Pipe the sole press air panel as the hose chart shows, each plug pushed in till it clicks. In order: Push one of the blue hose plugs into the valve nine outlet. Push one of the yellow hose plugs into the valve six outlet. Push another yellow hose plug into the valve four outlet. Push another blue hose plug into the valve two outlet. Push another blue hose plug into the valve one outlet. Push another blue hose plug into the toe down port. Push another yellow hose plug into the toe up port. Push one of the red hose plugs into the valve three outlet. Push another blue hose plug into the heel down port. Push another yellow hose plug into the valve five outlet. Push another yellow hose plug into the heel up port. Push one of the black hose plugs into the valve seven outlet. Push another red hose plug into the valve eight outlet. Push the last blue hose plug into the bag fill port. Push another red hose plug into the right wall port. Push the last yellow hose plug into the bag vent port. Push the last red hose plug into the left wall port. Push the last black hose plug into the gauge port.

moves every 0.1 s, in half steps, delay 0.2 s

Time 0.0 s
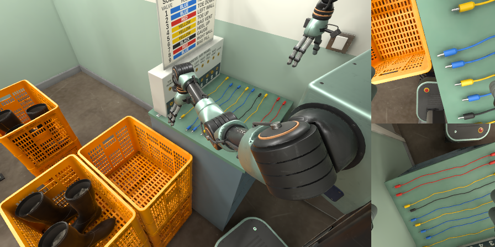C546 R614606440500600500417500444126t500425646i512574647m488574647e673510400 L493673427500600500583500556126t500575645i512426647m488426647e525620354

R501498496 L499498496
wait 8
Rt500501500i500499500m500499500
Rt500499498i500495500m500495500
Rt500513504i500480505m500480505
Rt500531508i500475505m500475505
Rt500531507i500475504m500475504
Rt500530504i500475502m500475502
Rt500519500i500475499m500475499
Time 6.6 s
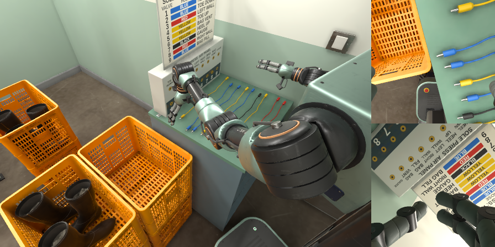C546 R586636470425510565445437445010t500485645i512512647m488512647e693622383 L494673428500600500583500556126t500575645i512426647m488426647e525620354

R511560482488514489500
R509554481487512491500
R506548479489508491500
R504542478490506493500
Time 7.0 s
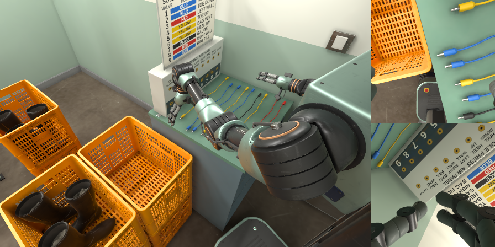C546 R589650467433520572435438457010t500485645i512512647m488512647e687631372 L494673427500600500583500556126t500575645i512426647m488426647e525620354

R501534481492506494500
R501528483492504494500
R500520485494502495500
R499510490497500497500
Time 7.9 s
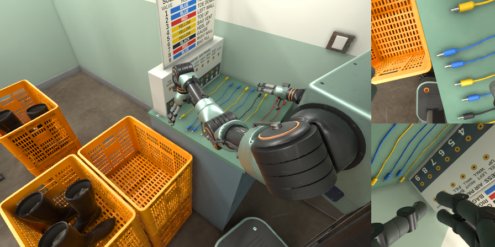C546 R590661462439531573428439466010t500485645i512512647m488512647e681636363 L494673427500600500583500556126t500575645i512426647m488426647e525620354

R499476498499484484500t500483491i500520484m500520484
R499476498500474471500t500485484
R498486499499466461500t500495486i500505489m500505489
R498494501499462454500t500501492i500496496m500496496
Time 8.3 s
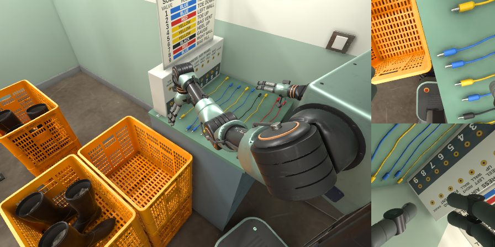C546 R589659462437536568426445461038t500471640i512526637m488526637e684634367 L494673427500600500583500556126t500575645i512426647m488426647e525620354

R496502501499462454500i500489499m500489499
R499508502498462457500t500502499i500489500m500489500
R497512505496460457500t500505500i500495500m500495500
R501516510496460457500t500507500i500496500m500496500
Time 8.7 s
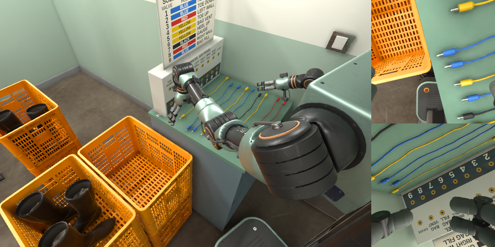C546 R589659462436557551425468442035t500471629i512523631m488523631e689627381 L494673428500600500583500556126t500575645i512426647m488426647e525620354

R501520512496458457500t500510500
R503524516495456460500t500503498i500495498m500495498
R504526520495454462500t500501500i500499500m500499500
R505526524496454464500t500501499i500498499m500498499
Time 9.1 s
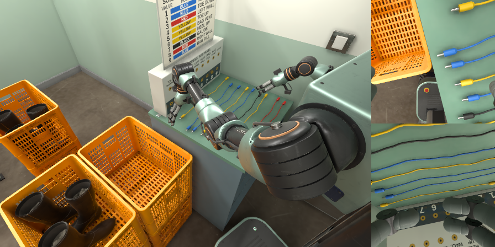C546 R589664465444576531438486422022t500479629i512517631m488517631e681629390 L494673427500600500583500556126t500575645i512426647m488426647e525620354

R505528526496452464500t500508498i500495498m500495498
R508528527496452466500t500502500i500499500m500499500
R508524527497452470500t500501501i500502501m500502501
R506516521499462475500
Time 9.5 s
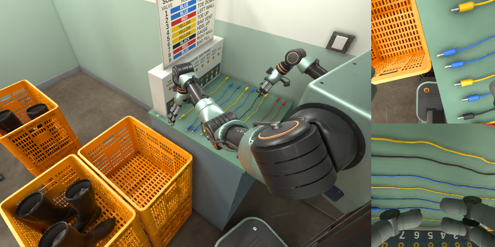C546 R591670470457590511465495406014t500482628i512514629m488514629e664634398 L494673427500600500583500556126t500575645i512426647m488426647e525620354

R504508513499472482500
R503502503
R502498499501496496500
R501498496
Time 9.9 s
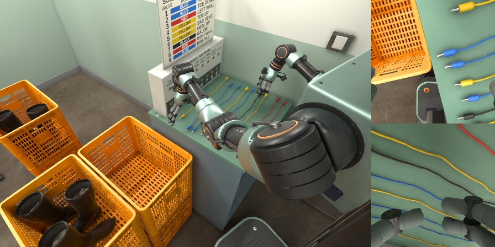C546 R592674474470595501489497401017t500482629i512516630m488516630e650634405 L494673428500600500583500556126t500575645i512426647m488426647e525620354

hold
hold
B499498505
B497495514
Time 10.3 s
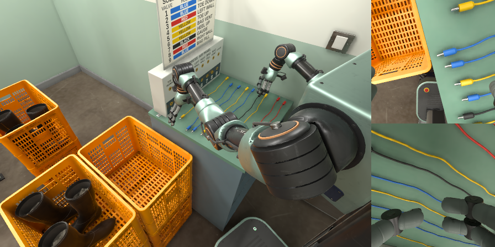C546 R592674474471596501489498401018t500482629i512517630m488517630e649634405 L494673427500600500583500556126t500575645i512426647m488426647e525620354

B496492526
B494489537
B492485546
B490482556
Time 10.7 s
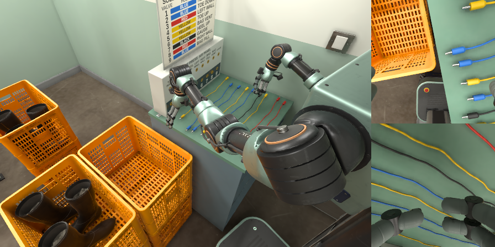C546 R587674474471596499494498400018t500482629i512517630m488517630e647634407 L490673422500600500580500560126t500575645i512426647m488426647e525620351

B490479563
B489477571
B488475577
B487474581
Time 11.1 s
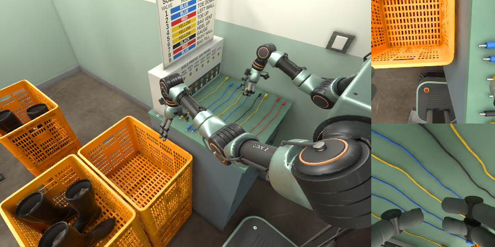C546 R569674471471596495510498401018t500482629i512517630m488517630e640634415 L482673405500600500569500572126t500575645i512426647m488426647e528620341

B487474582
B487473584
B487473585
B487473582
